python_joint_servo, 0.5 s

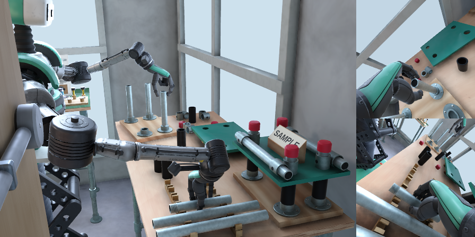R joints 63 68 -70 69 120 -79 -96, 462 -404 33, 0 0 -100, 3 100 0, 18, tips 16 31 124, 22 64 125, 4 64 126, -12 65 122, -28 62 109. L joints 60 58 -44 111 55 -82 39, 534 247 198, -1 0 -100, -100 4 1, 32, tips 15 -23 124, 24 -70 126, 6 -71 125, -10 -40 66, -22 -39 60. Torso joints 293. Base. Camera 183 -1182 566, 27 91 -32, 96 -29 -3
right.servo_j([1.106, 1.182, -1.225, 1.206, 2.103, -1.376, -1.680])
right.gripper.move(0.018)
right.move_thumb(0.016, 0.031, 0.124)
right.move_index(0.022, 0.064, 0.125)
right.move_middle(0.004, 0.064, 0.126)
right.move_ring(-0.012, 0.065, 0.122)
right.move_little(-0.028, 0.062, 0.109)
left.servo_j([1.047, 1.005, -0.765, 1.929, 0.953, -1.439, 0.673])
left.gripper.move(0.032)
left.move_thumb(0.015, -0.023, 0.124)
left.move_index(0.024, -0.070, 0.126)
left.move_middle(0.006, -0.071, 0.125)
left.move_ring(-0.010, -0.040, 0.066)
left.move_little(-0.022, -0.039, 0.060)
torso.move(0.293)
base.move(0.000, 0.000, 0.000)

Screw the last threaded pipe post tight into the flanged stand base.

right.servo_j([1.107, 1.183, -1.224, 1.207, 2.104, -1.375, -1.674])
right.gripper.move(0.003)
right.move_thumb(0.018, 0.059, 0.113)
right.move_index(0.021, 0.049, 0.120)
right.move_middle(0.005, 0.056, 0.122)
right.move_ring(-0.012, 0.061, 0.121)
right.move_little(-0.027, 0.060, 0.109)
left.servo_j([1.033, 1.010, -0.739, 1.905, 1.016, -1.401, 0.553])
left.gripper.move(0.006)
left.move_thumb(0.016, -0.037, 0.121)
left.move_index(0.023, -0.060, 0.124)
left.move_middle(0.006, -0.062, 0.124)
left.move_ring(-0.010, -0.040, 0.064)
left.move_little(-0.021, -0.039, 0.059)
